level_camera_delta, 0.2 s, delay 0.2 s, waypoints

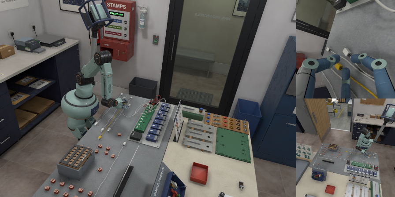R -116 1098 1641, 52 50 69, -31 86 -40, 26, tips 0 -21 146, 18 10 146, -18 11 147. Base. Camera 2023, 4 53 85, 100 -8 0

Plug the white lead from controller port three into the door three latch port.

R504502505499499499501t500500500i500500500m499500500 B500500500
